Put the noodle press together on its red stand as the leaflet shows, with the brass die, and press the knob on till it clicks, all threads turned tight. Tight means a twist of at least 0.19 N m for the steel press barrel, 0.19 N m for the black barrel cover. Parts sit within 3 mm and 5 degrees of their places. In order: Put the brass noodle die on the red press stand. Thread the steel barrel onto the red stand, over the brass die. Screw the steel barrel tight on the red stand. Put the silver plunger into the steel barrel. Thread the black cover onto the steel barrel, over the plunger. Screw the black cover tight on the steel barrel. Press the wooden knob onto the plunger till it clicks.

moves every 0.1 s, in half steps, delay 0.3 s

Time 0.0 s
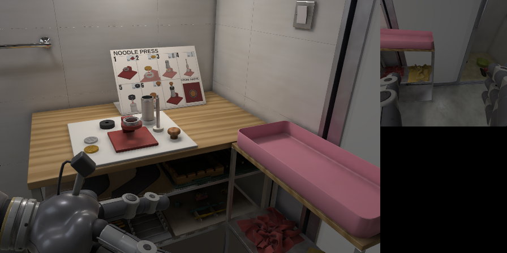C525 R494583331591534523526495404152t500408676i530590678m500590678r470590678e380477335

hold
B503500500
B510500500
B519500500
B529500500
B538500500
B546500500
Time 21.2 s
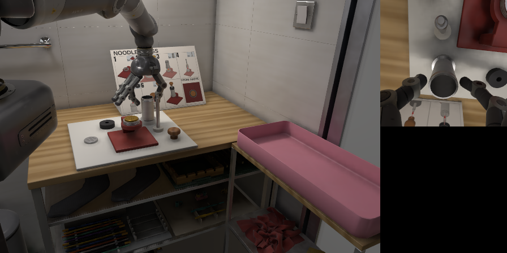C525 R460600537500600500411500454061t500457676i530625657m500541678r470624658e449502443

hold
hold
Rt500505500m500495500
Rt500505500
Rt500505500m500496500
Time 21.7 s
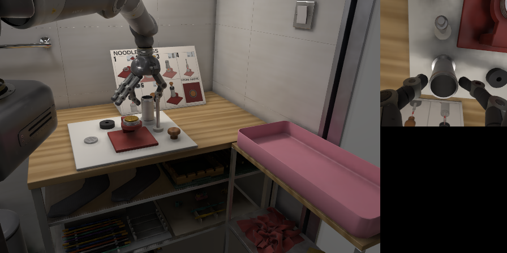C525 R460599537500600500411500454055t500459676i530625657m500538678r470625657e450502443

Rt500501500m500499500
Rt500507498i500497503m500488497r500497503
Rt500515496i500493506m500476493r500493506
Rt500521494i500493506m500468489r500493506
R500496500i500492506r500492506
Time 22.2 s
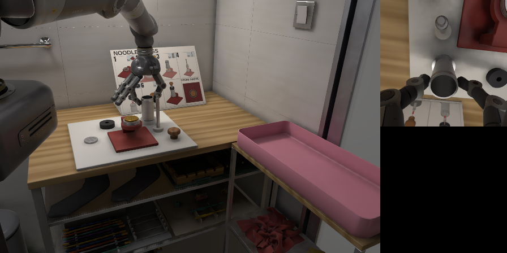C525 R460599537500600500411500454047t500464676i530625657m500534678r470625657e450502443

R502490499t500522494i500492506m500468489r500492506
R498474494500496500500i500492506r500492506
R498452485500488500500i500492505r500492505
R494432468500480500500i500492505m500468488r500492505e532420472
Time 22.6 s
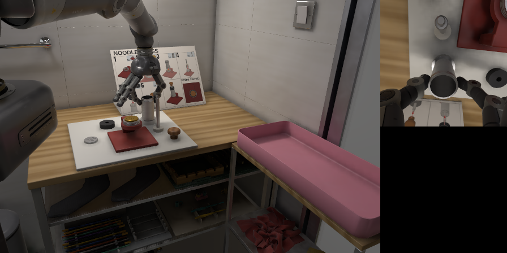C525 R460599537500600500411500454043t500465675i530616664m500531678r470616664e450501442

R489418450500474500500i500492505r500493504e540396458
R489416434500470500500i500492505r500492504
R485424421498468501500
R483438411498468501500i500497501r500494503
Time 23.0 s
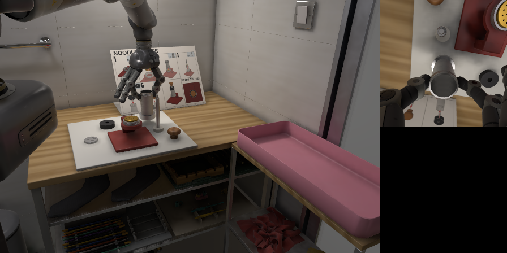C525 R459591533500600500416501446043t500466676i530607670m500532678r470607670e454490439

R481448403498466501500r500494503
R480460399498466501500i500499500
R482480409498470501500i500497501
R486500426498476501500
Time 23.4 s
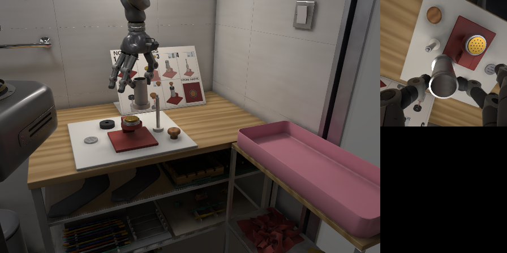C525 R456575516501600501431501427043t500466676i530599675m500532678r470599674e461465425

R489512450496484500500i500496502m500467488
R495518470496490500500
R497514488
R500508496
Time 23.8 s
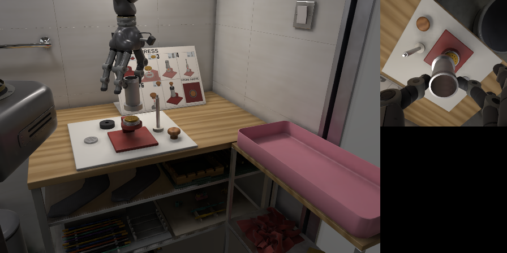C525 R452570496501600502450502413043t500466676i530597675m500532678r470595676e464450412

R500502500
hold
hold
hold
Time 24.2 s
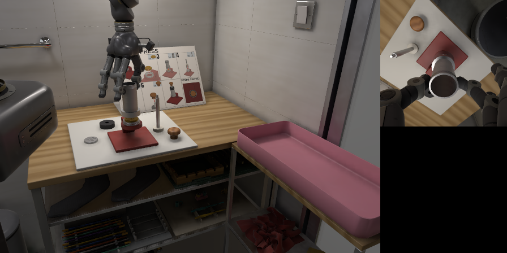C525 R451574492501600500454500411043t500466676i530594677m500532678r470595676e465450411

R500500500
R500504500
R500510500
R502514499
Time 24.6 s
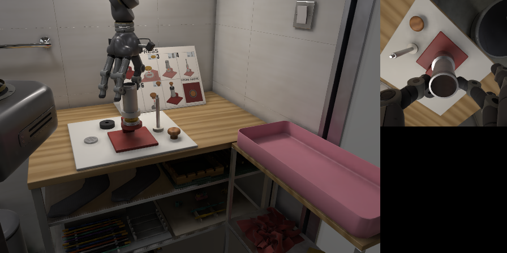C525 R451574493501600500454500411043t500466676i530594677m500532678r470595676e465451411

R500514500
R500510500
R500504500
R500500500500506500500
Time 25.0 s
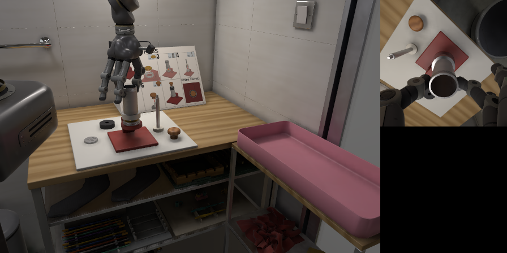C525 R451576493501600500454500411043t500466676i530594677m500532678r470595676e465452412

R502500499500534500500
R500500500500566500500
R500500500500588500500e486492504
R502500499500598500500
